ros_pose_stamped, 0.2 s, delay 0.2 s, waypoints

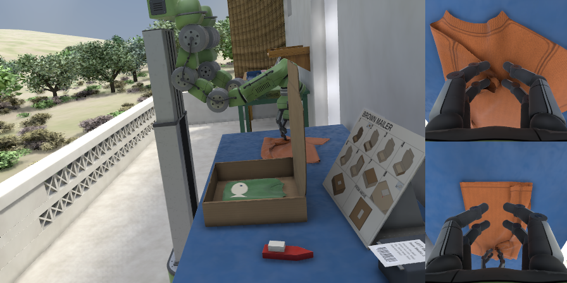R 445 -203 144, 0 0 -100, -100 0 0, 25, tips 19 -20 147, 18 20 146, -18 20 147, -18 -20 147. L 458 91 28, -20 0 -98, 98 1 -20, 22, tips 18 19 147, 18 -18 147, -18 -19 146, -18 19 146. Base. Camera 337 -1742 544, -14 95 -26, 99 12 -12
right_pose: {position: {x: 0.4446, y: -0.2028, z: 0.1444}, orientation: {x: 0.707, y: -0.707, z: 0.000, w: 0.002}}
right_gripper: {position: 0.0246}
right_thumb: {thumb_x: 0.0188, thumb_y: -0.0203, thumb_z: 0.1466}
right_index: {index_x: 0.0184, index_y: 0.0203, index_z: 0.1464}
right_middle: {middle_x: -0.0184, middle_y: 0.0201, middle_z: 0.1465}
right_ring: {ring_x: -0.0184, ring_y: -0.0199, ring_z: 0.1466}
left_pose: {position: {x: 0.4576, y: 0.0908, z: 0.0280}, orientation: {x: -0.702, y: -0.706, z: 0.069, w: 0.069}}
left_gripper: {position: 0.0216}
left_thumb: {thumb_x: 0.0185, thumb_y: 0.0191, thumb_z: 0.1465}
left_index: {index_x: 0.0184, index_y: -0.0185, index_z: 0.1467}
left_middle: {middle_x: -0.0184, middle_y: -0.0192, middle_z: 0.1462}
left_ring: {ring_x: -0.0184, ring_y: 0.0187, ring_z: 0.1464}
base: {forward: 0.0000, left: 0.0000, turn_left: 0.000}

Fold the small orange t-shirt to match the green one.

right_pose: {position: {x: 0.4439, y: -0.2030, z: 0.1442}, orientation: {x: 0.707, y: -0.707, z: -0.001, w: 0.003}}
right_gripper: {position: 0.0243}
right_thumb: {thumb_x: 0.0188, thumb_y: -0.0208, thumb_z: 0.1473}
right_index: {index_x: 0.0184, index_y: 0.0208, index_z: 0.1470}
right_middle: {middle_x: -0.0184, middle_y: 0.0202, middle_z: 0.1461}
right_ring: {ring_x: -0.0184, ring_y: -0.0207, ring_z: 0.1468}
left_pose: {position: {x: 0.4664, y: 0.0905, z: 0.0674}, orientation: {x: -0.713, y: -0.699, z: 0.036, w: 0.035}}
left_gripper: {position: 0.0220}
left_thumb: {thumb_x: 0.0184, thumb_y: 0.0192, thumb_z: 0.1465}
left_index: {index_x: 0.0184, index_y: -0.0187, index_z: 0.1467}
left_middle: {middle_x: -0.0184, middle_y: -0.0191, middle_z: 0.1463}
left_ring: {ring_x: -0.0184, ring_y: 0.0188, ring_z: 0.1464}
base: {forward: -0.0004, left: -0.0004, turn_left: 0.000}
